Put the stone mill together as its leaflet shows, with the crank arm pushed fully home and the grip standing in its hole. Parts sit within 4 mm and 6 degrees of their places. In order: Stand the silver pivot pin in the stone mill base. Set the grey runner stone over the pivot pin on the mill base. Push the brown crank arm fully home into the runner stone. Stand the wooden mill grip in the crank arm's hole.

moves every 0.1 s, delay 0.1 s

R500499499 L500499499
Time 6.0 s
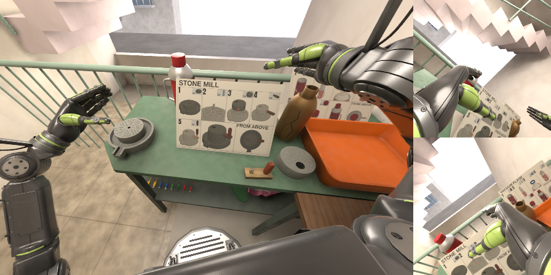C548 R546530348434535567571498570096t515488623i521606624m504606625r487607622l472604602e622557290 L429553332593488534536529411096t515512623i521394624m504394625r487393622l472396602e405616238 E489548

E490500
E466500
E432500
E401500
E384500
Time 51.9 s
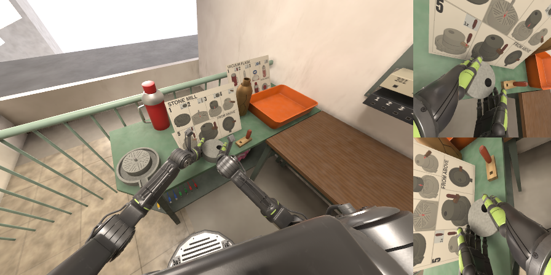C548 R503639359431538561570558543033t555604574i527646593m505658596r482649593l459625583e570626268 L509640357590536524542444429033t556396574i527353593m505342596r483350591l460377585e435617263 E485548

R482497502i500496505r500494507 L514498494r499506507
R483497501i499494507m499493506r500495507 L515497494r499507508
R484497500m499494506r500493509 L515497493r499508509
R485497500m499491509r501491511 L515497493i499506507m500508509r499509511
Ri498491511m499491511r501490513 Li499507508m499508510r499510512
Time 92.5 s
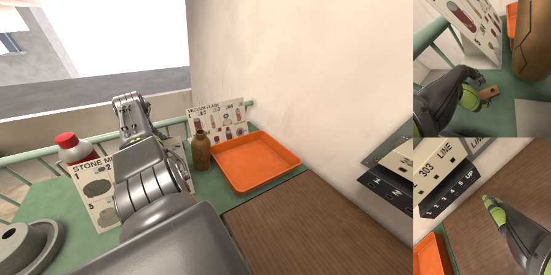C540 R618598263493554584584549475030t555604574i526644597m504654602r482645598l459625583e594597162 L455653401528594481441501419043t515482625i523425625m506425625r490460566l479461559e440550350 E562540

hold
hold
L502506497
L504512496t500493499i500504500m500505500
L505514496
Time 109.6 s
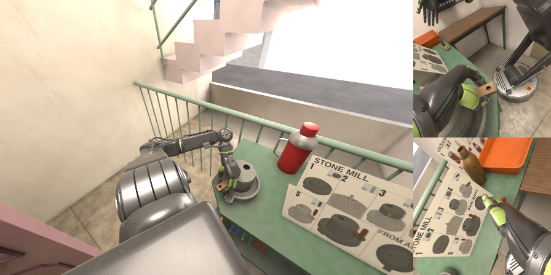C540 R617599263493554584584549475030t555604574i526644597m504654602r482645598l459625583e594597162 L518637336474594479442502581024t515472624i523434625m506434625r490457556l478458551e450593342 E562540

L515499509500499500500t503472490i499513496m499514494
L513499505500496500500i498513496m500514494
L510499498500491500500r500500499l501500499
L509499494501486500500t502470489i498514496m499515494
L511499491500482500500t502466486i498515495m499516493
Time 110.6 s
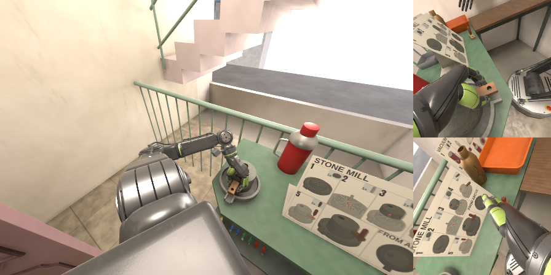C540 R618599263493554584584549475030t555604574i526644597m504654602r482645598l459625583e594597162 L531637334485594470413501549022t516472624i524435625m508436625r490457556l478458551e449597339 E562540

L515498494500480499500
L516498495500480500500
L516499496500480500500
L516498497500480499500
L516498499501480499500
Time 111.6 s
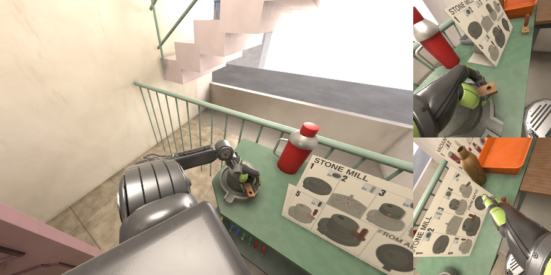C540 R618599263493554584584549475030t555604574i526644597m504654602r482645598l459625583e594597163 L547637332508594467402501478022t516472625i524436625m508436625r490457556l478458551e446604331 E562540

L515498506501480499500
L514498507500480499500
L513498508500480500500
L513498509501480500500
L512498510501480499500
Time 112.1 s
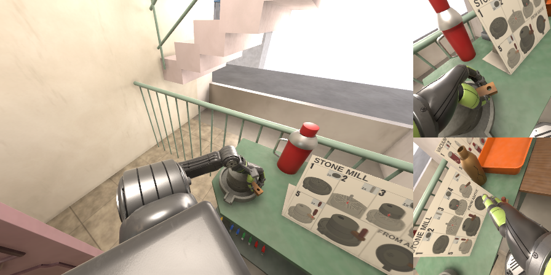C540 R617599263493554584584549475030t555604574i526644597m504654602r482645598l459625583e594597163 L554637335519594472417500445022t516472625i524436625m508436625r490457556l478458551e451612325 E562540

L511499511501480499500
L510498512501480500500
R499499500 L509498512501481500500
L506498510501486499500
L504498507501490499500
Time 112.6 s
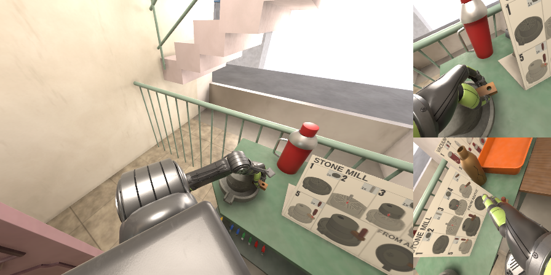C540 R617599263493554584584549475030t555604574i526644597m504654602r482645598l459625583e593597163 L560637341528594481442501419022t516472625i524436625m508436625r490457556l478458551e462621317 E562540

L502498505
hold
L499499502500499500500
hold
hold
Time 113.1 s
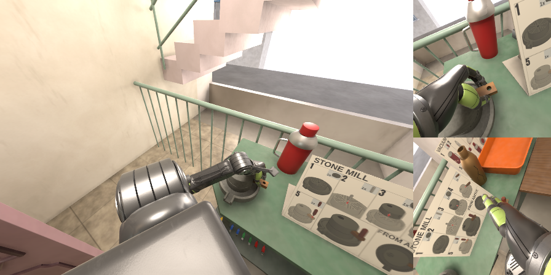C540 R617599263493554584584549475030t555604574i526644597m504654602r482645598l459625583e593597163 L560637342529594482446501416022t516472625i524436625m508436625r490457556l478458551e464622316 E562540

E498500
E483502
E455505
E421509
E391512
E372515
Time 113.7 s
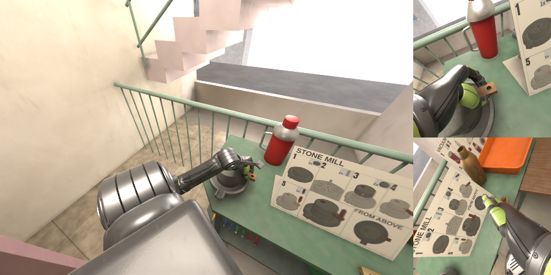C541 R611598281481554582586549488030t555604574i526644597m504654602r482645598l459625583e603597178 L543636350531594487459501409022t516472625i524436625m508436625r490457556l478458551e451622310 E553541

E368515
L499498501501500500500 E379514
E405511
L498499500 E441507
hold
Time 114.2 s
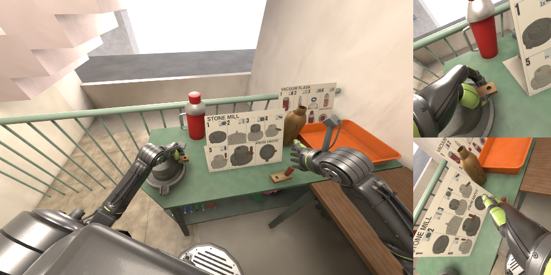C545 R554597340433554551574549546030t555604574i526644597m504654602r482645598l459625583e614595256 L458635350532594510527501404022t516472625i524436625m508436625r490457556l478458551e413620261 E514546

hold
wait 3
Lt503460480
hold
Rt509494504i499496505m500496504r500499501
Rt523470519i495485515m499458523r501480515l501495505
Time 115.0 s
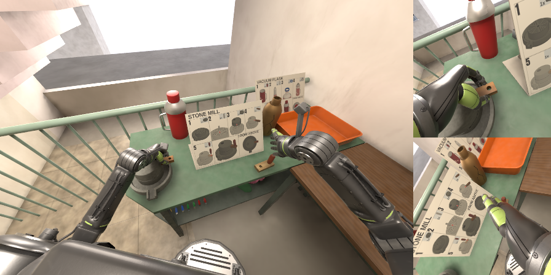C546 R548597344430554547571549550030t556604574i526643597m504654602r482645598l459625583e612595263 L450635347531594512533501406022t516472624i524435625m508435625r490457556l478458551e411620255 E510546

Rt516440537i491476520m500410511r503434521l505465521
Rt484417545i491469520m502403473r506404489l514428509
Rt445415531i494476513m502438451r506423453l518424473
Rt448446514m502480463r503464453l510454458
Rt469469499
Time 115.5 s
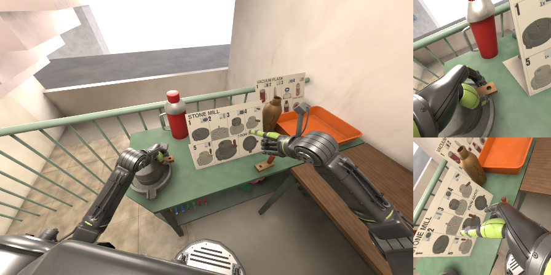C546 R547597344430554547571549550054t539507626i515609623m506545583r489542581l473541580e612595263 L450635347531594512533501406022t516472624i524435625m508436625r490457556l478458551e411620255 E510546

Rt491487497m500499495r501499493l503500489
R501500499t492502499i500495501r500500495l501500496 Lt502468487i498513496m498514494
R506505500501500497500t494514501i500489502m500500499l501500498 Lt500487496i499505498m499506498
R514512501501499494500t496515500i500486501 Lt500501500i500499500m500499500
R523519502502499492500t499512500i500487500 Lt500503500i500497500m501497500
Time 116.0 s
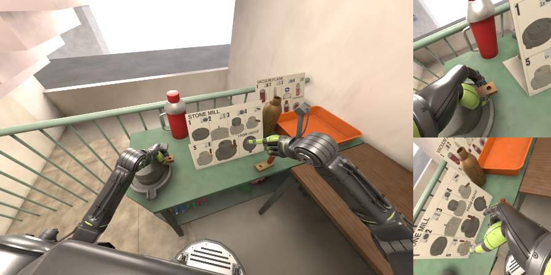C546 R550599344431556547573546551056t516500625i515597625m506543574r490540566l478539560e612595262 L450635347531594512533501406023t516473624i523435625m507435625r490457556l478458551e411620255 E510546

R530525503502499489500t499511500i500488500 L499498499t500504500i500495500m501495500
R534529503502499487500t500513500i500488500 L499491498t499511499i500487500m500488500r500501502l500501501
R535530504503499487500t500506500i500489500 L498481498i500491500m499490500r500502506l500502505
R535530504503499487500t500503500i500495500 L496471497t499506500r500501505l500501504
R535531504503498487500t500502500i500496500e508495483 L493465494t500500501r500501503l501501506
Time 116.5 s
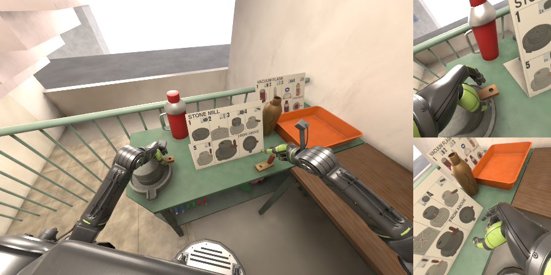C546 R567614347443567548579528555030t515515624i515578625m506544574r490540566l478539560e618594251 L450630347531594512533502406047t515485624i524423625m507423625r490459560l478460554e410619257 E510546

R534533505503498487500i500498500e506496486 L483473487499501500500m499500500r500502503
R532534505503498487500t500501500i500497500e503499489 L471485480r500502503l500501504
R528532504502498488500t501511498i501488498m500500498r500501498l500500498 L466495477499500500500t500499500r500501503l500500502e483494470
R525530505502498489500t500504499i500496499m500500499r500501500l501500500 L468500478l500500501
R519525505502498492500t500499500i500503500m500500501r500500501 L477503482r500499501
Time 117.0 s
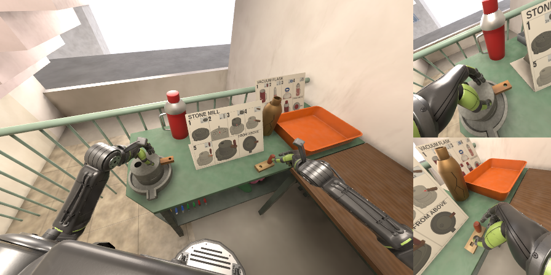C546 R585632350458576549580507559019t516522624i516569624m506544573r490540565l478539559e621593244 L437620339531594511533501405046t515484625i524423625m506423625r490461564l479461559e403615252 E510546

R513518504502499495500i499507501m500500501 L485503488r500499501
R507509501501500497500 L492501494r500499501
hold
hold
hold
L500500499
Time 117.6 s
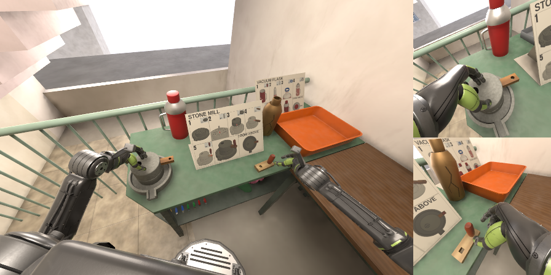C546 R590640351462578550580500560026t515518624i515575625m506544574r490540566l479539560e620595243 L432621334531594511533501405045t516483625i524423625m506423625r490460566l479461559e401614243 E510546

hold
R499498500
R499498501
hold
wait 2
R497508503
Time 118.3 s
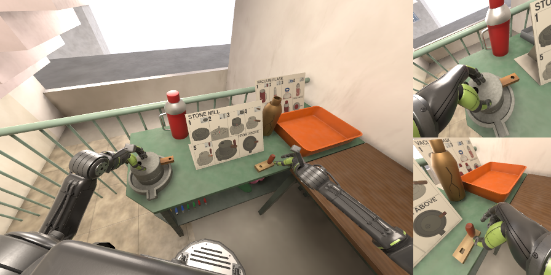C546 R589639352462578550580500560026t515518624i515575625m506544574r490540566l479539560e620595243 L432622334531594511533500405045t516483625i524423625m506423625r490460566l479461559e401614243 E510546

R493516508
R491519510
R492518510t500506500i500496500
R493516509
R494512508500500500500i500495500
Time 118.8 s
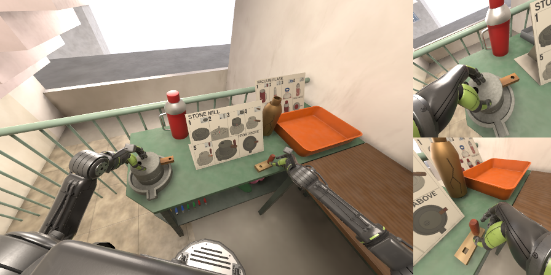C546 R586647356462578550580500560025t515519624i515574625m506544574r490540566l479539560e615601247 L432622334531594511533500405045t516483625i524423625m506423625r490460566l479461559e401614243 E510546

R496506504t500504500i500496500
Rt500503500i500496500
R500499499t500503500i500495500
Rt500504500i500495500
Ri500495500
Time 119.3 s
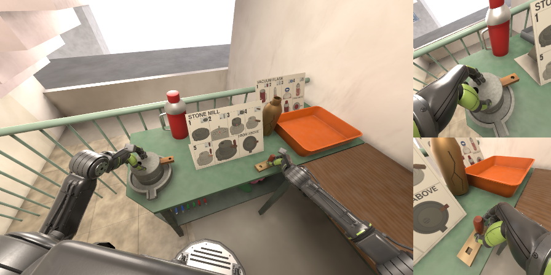C546 R584651358462578550580500561014t515526624i515568625m506543574r490540566l479539560e612603249 L432622334531594511533500405045t516483625i524423625m506423625r490460566l479461559e401614243 E510546

Rt500501500i500497500
Rt500503499i500496499m500500499r500500499l500500499
Rt500505498i501495498m500500497r500500497l500500497
Rt500507498i501493498
Rt500507499m500500497r500500497l501500497
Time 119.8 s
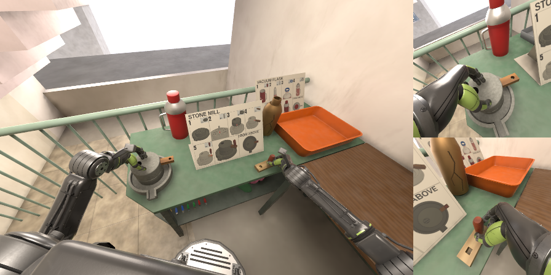C546 R585651358462578550580500560011t515528624i515565625m506544573r490540565l479539559e612603249 L432622334531594511533500405045t516483625i524423625m506423625r490460566l479461559e401614243 E510546

R500497499i500494499m500500497r500500497
R500488499m500500497l500501498e505493502
R499479499m500500497r500501498l500501498
R492476499500498500500
R483479498500496500500 L500499499
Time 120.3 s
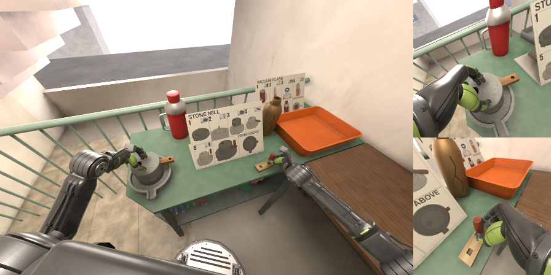C546 R584647358462578550580500560011t515528624i515565626m506544568r490540561l479540555e614601249 L432622334531594511533501405045t516483625i524423625m506423625r490460566l479461559e401614243 E510546

R469482497500493500500m500500499r500501498l500501499
R456484496500490500500
R449485495500488500500e494503512
R448485495500488500500e493502514
R448485495500487500500e490504515
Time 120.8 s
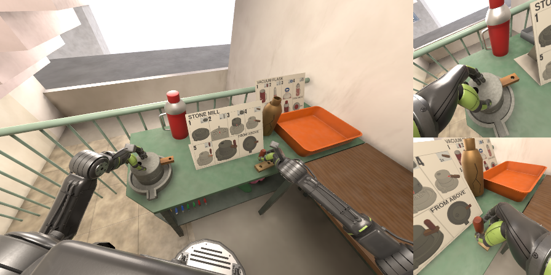C546 R566637356456578544570500571011t515528624i515565626m506544566r490542559l478541553e612601253 L432622334531594511533500405045t516483625i524423625m506423625r490460566l479461559e401614243 E510546

R448486494500487500500e488504515
R448487493501487500500e486505517
R448487494501487501500e484504518
R448488494500487501500e482504520
R448488494500487500500e480503521
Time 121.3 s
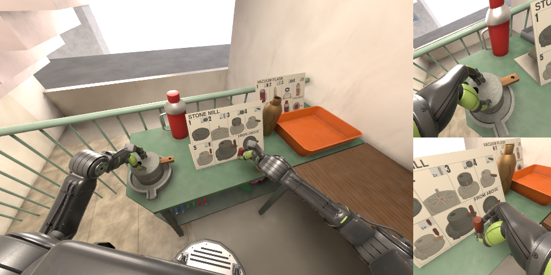C546 R538630352446578533552499586011t515528624i515565626m506544566r490542559l478541553e605603262 L432622334531594511533500405045t516483625i524423625m506423625r490460566l479461559e401614243 E510546

R447489494500487500500e479503522
R447488495500486500500e477501523
R448490495500486500500e475500523
R448490496501486500500e474498523
R447491497501487500500e472497524
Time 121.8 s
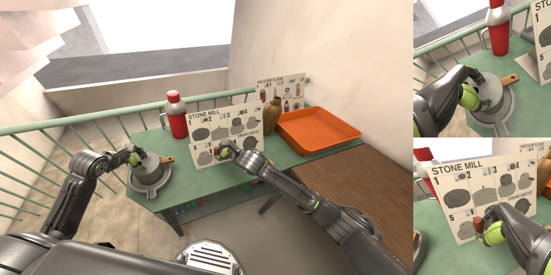C546 R509625349440578518528499596011t515528624i515565626m506544566r490542559l478541553e593604274 L432622334531594511533500405045t516483625i524423625m506423625r490460566l479461559e401614243 E510546

R446491497500486501500
R447491499499486501500
R448492501500486500500
R449494503500487500500
R452495504500488500500e466486520
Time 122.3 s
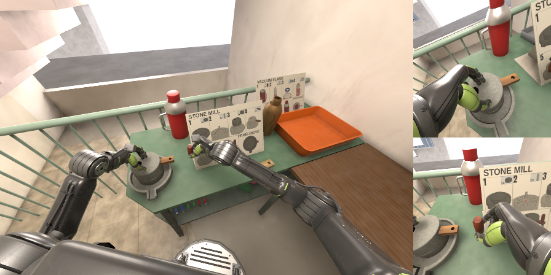C546 R480621348438578502503499600011t515528624i515565626m506544566r490542559l478541553e576601286 L432622334531594511533500405045t516483625i524423625m506423625r490460566l479461559e401614243 E510546

R464496503500490501500
R476497502500493501500
R489498501
hold
hold
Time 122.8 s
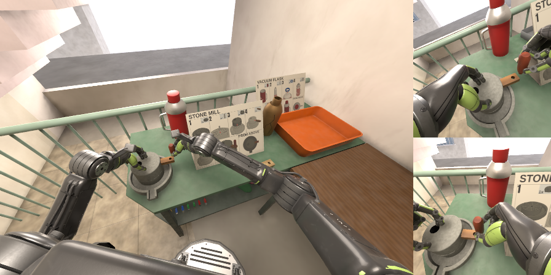C546 R462620349438578492487500599011t515528624i515565626m506544566r490542559l478541553e563596292 L432622334531594511533500405045t516483625i524423625m506423625r490460566l479461559e401614243 E510546

hold
hold
hold
R502499499
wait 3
R493501498499500500500
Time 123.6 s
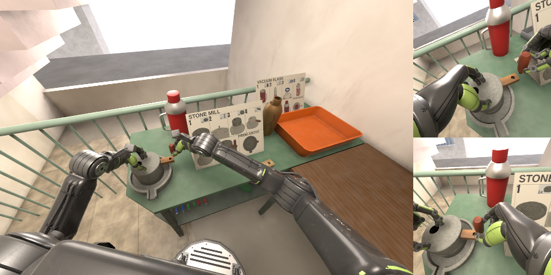C546 R463620349438578492488500599011t515528624i515565626m506544566r490542559l478541553e563597292 L432622334531594511533500405045t516483625i524423625m506423625r490460566l479461559e401614243 E510546

R486503496e489495504
R486504496e492493505
R492504498500500501500e496494504
R497505498e499496503
R500505499e500496503
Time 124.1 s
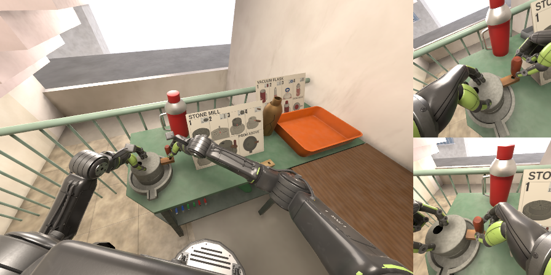C546 R458622348437577491488501599011t515528624i515565626m506544566r490542559l478541553e560595294 L432622334531594511533500405045t516483625i524423625m506423625r490460566l479461559e402614243 E510546

R501506499e501497502
R500508499e500498502
R501509499e499501500
R501509498e499503498
R501506499
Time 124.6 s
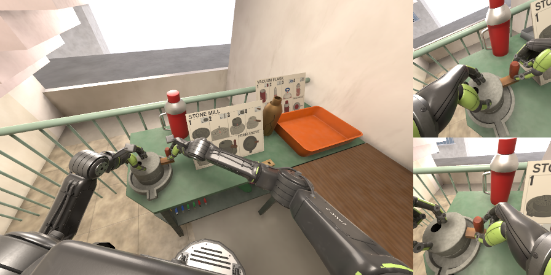C546 R457627348437577491487501599011t515528624i515565626m506544566r490542559l478541553e561594295 L432622334531594511533500405045t516483625i524423625m506423625r490460566l479461559e401614243 E510546

R501502499
hold
hold
R499498500500499500500t500507498i501492498
R497498501500498500500t501513496i502487496e498491506
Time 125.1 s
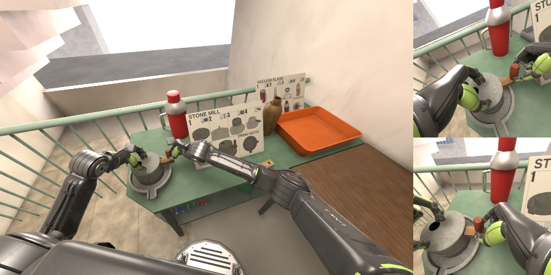C546 R457628348437577491487501599011t515528624i515565626m506544566r490542559l478541553e561594294 L432622334531594511533500405045t516483625i524423625m506423625r490460566l479461559e401614243 E510546

R498498500500498500500t502517495i503483494m500501498r500501499l500500499
R499499499r500501498
Rt502517495m500501498l500501498
R500499499m500500498
Rt501513497i502488497m500500499 L500498499
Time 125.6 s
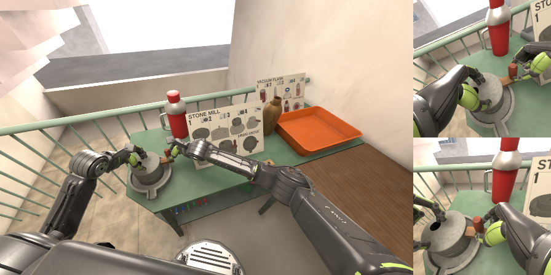C546 R456628348437577490485501599010t515529624i515564625m506545564r490542557l478542552e560592296 L432621334531594511533500405045t516483625i524423625m506423625r490460566l479461559e401614243 E510546

Rt500504499i500496499l500499501 L498495499
Rt500499500i500501500m500500501r500500501e500494503 L495492498
Rt500497500i500503500 L491488498
R501498499t500495500i500505500e502492504 L488486498
R505491499t500489500i500511500m500499505r500498503l501499502e506491505 L485485497
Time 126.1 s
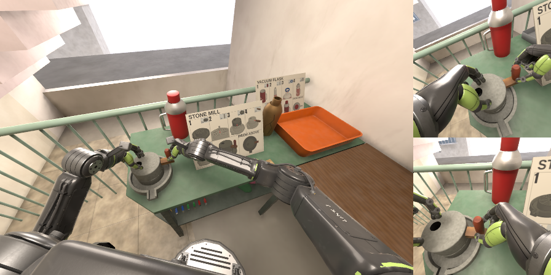C546 R456629348437577490485501599014t515526624i515566625m506545564r490542558l478541552e560591297 L429618334531594511533500405045t516483625i524423625m506423625r490460566l479461559e400613243 E510546

R511482500t500492500i500509500m500500506r500498504l501498503 L481486495
R518473500m500500506r500498504l501498503 L478487494
R522467497m500500505r500498503l500499505 L477488494
R526467489m500499504r500500502 L477489495
R527471481r500500502e531488498 L479490495
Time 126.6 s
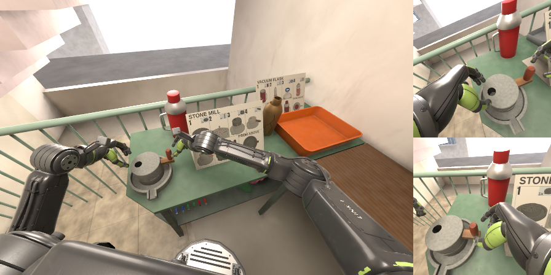C546 R466615347437577490486501599028t515517624i515576625m506544573r490539563l478539558e571584299 L416611331532594511533500405045t516483625i524423625m506423625r490460566l479461559e395609241 E510546

R527475477r500500502e531489496 L482491496
R525479477500499500500r500500502e526497493 L486493497
R519484482e518502493 L490495497
R512489487e511500496 L493496497
R506494493e506498499 L496497498
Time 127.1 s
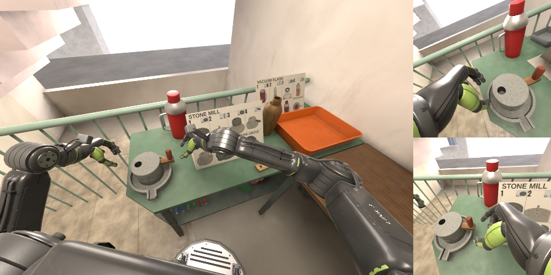C546 R477605337437577490485501599027t515517624i515576625m506543574r490540565l478539559e584582296 L409608330531594511533500405045t516483625i524423625m506423625r490460566l479461559e393607240 E510546

hold
hold
hold
hold
hold
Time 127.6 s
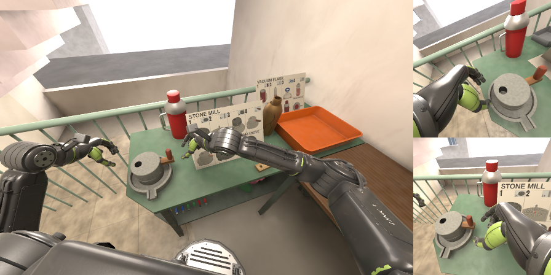C546 R477605337437577489485501599027t515517624i515576625m506543574r490540565l478539559e584581296 L408608330531594511533500405045t516483625i524423625m506423625r490460566l479461559e393607240 E510546

hold
hold
hold
hold
hold
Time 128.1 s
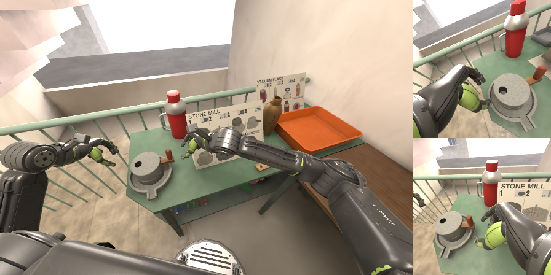C546 R477605337437577489485501599027t515517624i515576625m506543574r490540565l478539559e584581296 L408608330531594511533500405045t516483625i524423625m506423625r490460566l479461559e393607240 E510546

done
